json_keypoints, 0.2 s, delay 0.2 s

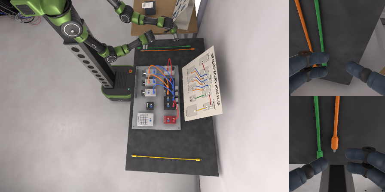R 413 41 881, -29 -4 -96, 16 -99 -1, 24, tips 0 -21 129, 12 20 130, -12 20 130. L 726 129 884, 41 -17 -89, 3 98 -17, 24, tips 0 22 130, 12 -20 131, -12 -20 131. Base. Camera 597 -844 2014, -12 33 -94, 99 5 -11
{"right": {"points": [447.3, 45.6, 995.7, 409.5, 62.7, 880.9, 416.6, 19.0, 880.6], "thumb": [0.0, -21.3, 129.3], "index": [11.5, 19.8, 130.5], "middle": [-11.5, 20.3, 130.3]}, "left": {"points": [676.0, 149.1, 991.5, 726.2, 150.4, 880.2, 724.8, 106.7, 887.9], "thumb": [0.0, 21.5, 129.9], "index": [11.5, -19.9, 130.7], "middle": [-11.5, -20.1, 130.5]}, "base": [0.0, 0.0, 0.000]}

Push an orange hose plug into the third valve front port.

{"right": {"points": [448.7, 46.4, 972.3, 406.3, 57.9, 858.4, 411.1, 14.0, 860.8], "thumb": [0.0, -21.7, 129.8], "index": [11.5, 19.7, 130.5], "middle": [-11.5, 20.7, 130.6]}, "left": {"points": [677.7, 146.2, 971.7, 720.5, 158.2, 858.0, 715.8, 113.8, 860.3], "thumb": [0.0, 21.7, 129.5], "index": [11.5, -20.2, 130.7], "middle": [-11.5, -20.3, 130.2]}, "base": [0.0, 0.1, 0.000]}
